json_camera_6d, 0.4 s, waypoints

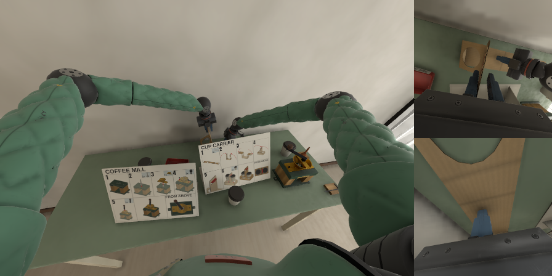R 127 44 1067, -44 68 58, 15 69 -71, 0. L 14 -53 905, 17 59 79, 97 -24 -3, 20. Base. Camera 798, 0 -71 -70
{"right": {"position": [0.127, 0.044, 1.067], "rotation": [0.887, 0.225, 0.403, 0.145, 0.694, -0.705], "gripper": 0.000}, "left": {"position": [0.014, -0.053, 0.905], "rotation": [-0.173, -0.769, 0.615, 0.969, -0.244, -0.032], "gripper": 0.020}, "base": [0.000, 0.000, 0.000]}

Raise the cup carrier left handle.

{"right": {"position": [0.127, 0.046, 1.069], "rotation": [0.889, 0.222, 0.401, 0.146, 0.694, -0.705], "gripper": 0.001}, "left": {"position": [0.013, -0.059, 0.900], "rotation": [-0.169, -0.770, 0.615, 0.975, -0.220, -0.008], "gripper": 0.078}, "base": [0.000, 0.000, 0.000]}
